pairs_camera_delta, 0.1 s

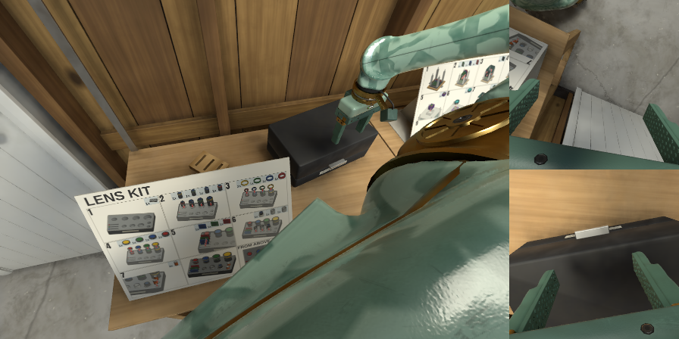R 258 -100 632, 1 58 81, -88 40 -28, 78. L -415 192 253, 0 58 81, -91 34 -25, 110. Base. Head -42 55. Camera 1445, 0 -57 -82

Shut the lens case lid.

R: position x=-8 y=-26 z=-6 rotation rx=+0.5 ry=+0.7 rz=+1.9 | L: position x=+0 y=+0 z=+1 rotation rx=-0.1 ry=+0.0 rz=+0.0 | base forward=+0 left=+0 turn_left=+0.0 | head pan=+0.1 tilt=-0.1
